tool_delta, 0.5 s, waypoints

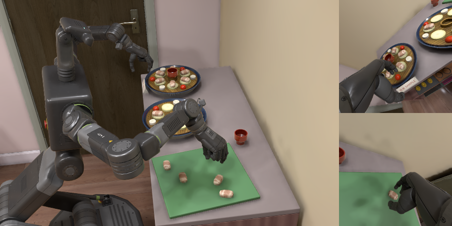R 117 969 1065, -1 100 0, 89 1 -45, 24, tips 15 20 125, 15 74 125, 6 44 74, -10 41 66, -21 39 60. L -189 945 1714, 0 100 0, -100 0 -5, 62, tips 15 -8 124, 24 -85 126, 6 -86 126, -10 -40 66, -22 -39 60. Base. Camera 1063, -3 58 81, 100 5 0

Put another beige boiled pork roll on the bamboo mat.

R470527534500500499501t500500500i500499500m500500500r500500500l500500500 L500500500500500500501t500501500i500500500m500500500r500500500l500500500 B500500500
